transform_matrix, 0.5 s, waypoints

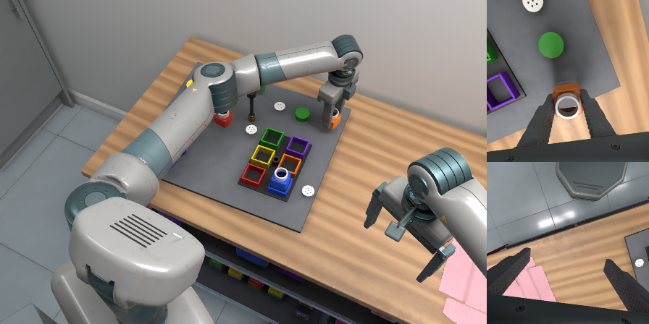R 510 -116 1098, 0 0 -100, 0 100 0, 128. L 781 322 863, 0 0 -100, 98 22 0, 43. Base. Camera 68 -253 1958, 31 46 -83, 81 -59 -2
right matrix: -1.000 0.001 -0.002 0.510 0.001 1.000 -0.001 -0.116 0.002 -0.001 -1.000 1.098; gripper: 0.128
left matrix: -0.221 0.975 0.001 0.781 0.975 0.221 0.005 0.322 0.004 0.002 -1.000 0.863; gripper: 0.043
base: 0.000 0.000 0.000

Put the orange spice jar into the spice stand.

right matrix: -1.000 0.001 -0.001 0.510 0.001 1.000 -0.001 -0.115 0.001 -0.001 -1.000 1.098
left matrix: -0.353 0.935 0.001 0.681 0.935 0.353 0.003 0.300 0.002 0.002 -1.000 0.931; gripper: 0.037
